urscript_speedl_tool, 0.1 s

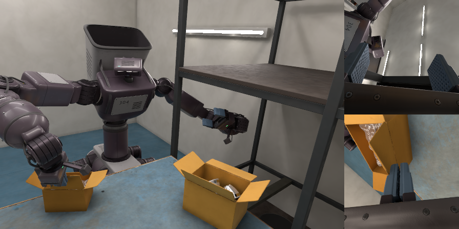R -339 464 637, -5 91 42, 10 42 -90, 2. L 200 347 1020, -94 -26 -24, 35 -73 -59, 94. Camera 633, 2 32 95, 100 -5 0

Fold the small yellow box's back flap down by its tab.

speedl(in_tool([0.007, -0.119, 0.040, -0.35, 0.01, 0.04]), a=5) # right
rq_move(239) # right
speedl(in_tool([0.000, 0.000, 0.000, 0.00, 0.00, 0.00]), a=5) # left
rq_move(0) # left
